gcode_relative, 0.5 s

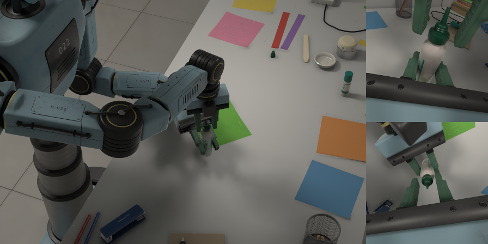R 421 123 148, 0 0 -100, 83 56 0, 33. L 434 112 73, 67 -68 -30, -71 -70 -1, 30. Camera 799 -902 1324, -27 63 -73, 93 37 -3

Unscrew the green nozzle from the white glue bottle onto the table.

T1 G91 G1 X-0.1 Y0.1 Z0.1 A0.4 B0.4 C-59.2 S33.3
T2 G91 G1 X0.0 Y0.0 Z0.0 A0.0 B0.0 C0.0 S23.4
